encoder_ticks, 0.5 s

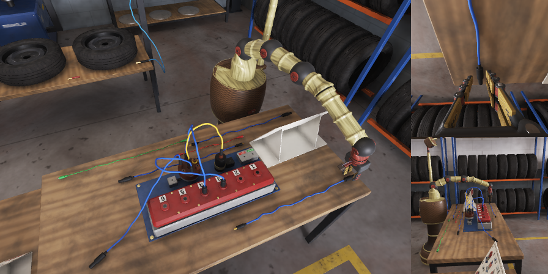R joints -2 67 13 31 21 67 -91, 880 130 54, 3 34 -94, -100 8 0, 35. Torso joints 222. Base. Camera 1119 -826 1059, -59 31 -75, 45 89 1
2021,2810,2199,2399,2292,2812,1010,35,222,0,0,2048

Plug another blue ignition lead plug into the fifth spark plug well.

2024,2817,2200,2397,2292,2811,1000,35,222,0,0,2048
